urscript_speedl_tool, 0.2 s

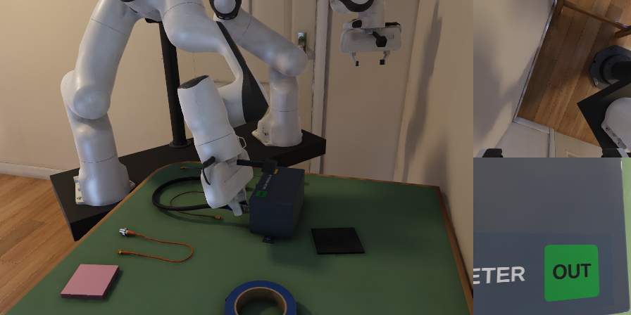R -12 449 703, 30 91 -28, -30 -19 -93, 19. L 444 289 1338, 1 99 -16, -100 0 -5, 80. Camera 495, -2 43 90, 100 4 0

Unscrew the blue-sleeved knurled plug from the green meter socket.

speedl(in_tool([0.000, -0.004, -0.002, -1.21, -0.01, -0.48]), a=5) # right
rq_move(161) # right
speedl(in_tool([-0.001, 0.000, 0.000, 0.00, 0.00, 0.00]), a=5) # left
rq_move(0) # left
